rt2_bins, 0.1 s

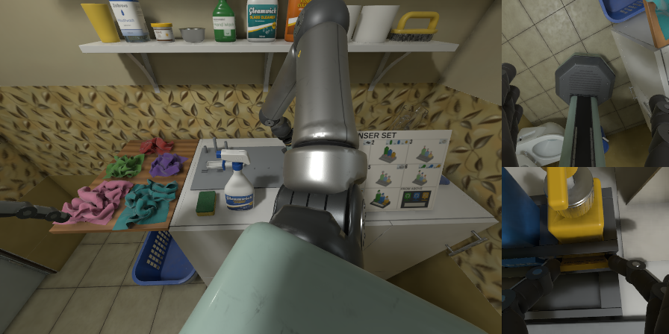R 158 -714 905, -51 -35 -79, -53 85 -3, 46, tips 0 -34 145, 23 94 136, 0 30 147, -23 88 140. L 485 29 1132, 0 0 -100, 0 -100 0, 126, tips 0 76 145, 23 -74 147, 0 -74 147, -23 -74 147. Base. Head -61 42. Camera 95 -76 1409, 36 -64 -68, -87 -49 0

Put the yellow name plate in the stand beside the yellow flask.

0 128 127 128 130 129 127 192 128 128 128 128 128 128 128 128 128 128 128 128 128 128 128 128 128 128 0 128 128 128 128 128 128 128 128 128 128 128 128 128 128 128 128 128
